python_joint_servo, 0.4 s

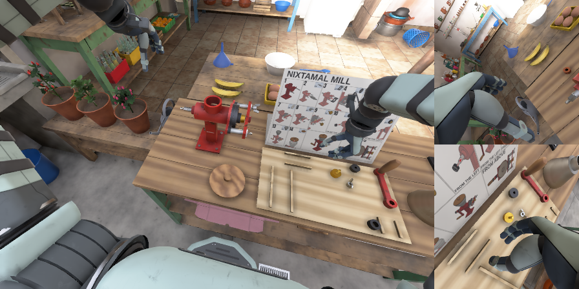R joints 134 21 19 89 47 -44 65, 517 -272 127, 3 54 -84, -18 -83 -53, 34, tips 13 16 105, 20 63 105, 5 63 105, -8 34 56. L joints 149 42 51 84 68 -19 -50, 556 306 346, 0 0 -100, -100 0 0, 81, tips 13 10 103, 18 -89 104, 3 -89 105, -11 -90 102. Torso joints 684. Base. Camera 125 17 606, 56 13 -82, 23 -97 0
right.servo_j([2.346, 0.363, 0.332, 1.549, 0.813, -0.762, 1.141])
right.gripper.move(0.034)
right.move_thumb(0.013, 0.016, 0.105)
right.move_index(0.020, 0.063, 0.105)
right.move_middle(0.005, 0.063, 0.105)
right.move_ring(-0.008, 0.034, 0.056)
left.servo_j([2.603, 0.726, 0.889, 1.460, 1.181, -0.330, -0.871])
left.gripper.move(0.081)
left.move_thumb(0.013, 0.010, 0.103)
left.move_index(0.018, -0.089, 0.104)
left.move_middle(0.003, -0.089, 0.105)
left.move_ring(-0.011, -0.090, 0.102)
torso.move(0.684)
base.move(0.000, 0.000, 0.000)

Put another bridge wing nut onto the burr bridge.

right.servo_j([2.342, 0.272, 0.196, 1.694, 0.978, -0.510, 1.156])
right.move_index(0.020, 0.063, 0.106)
right.move_middle(0.005, 0.062, 0.106)
left.servo_j([2.602, 0.728, 0.889, 1.463, 1.179, -0.327, -0.870])
torso.move(0.685)
